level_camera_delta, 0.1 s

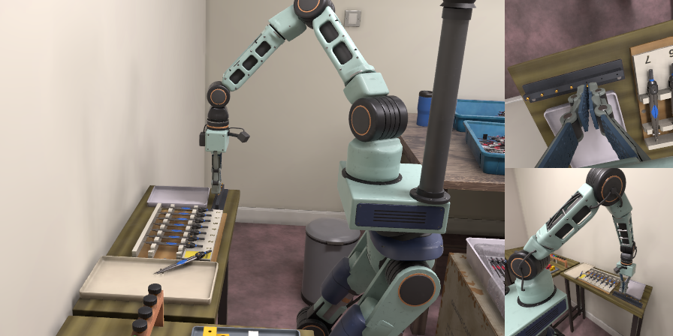R -86 614 1583, -1 100 0, -5 0 -100, 3. Base. Camera 1471, 1 33 94, 100 -4 0

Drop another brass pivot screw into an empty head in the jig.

R497474480500500500497 B500500500
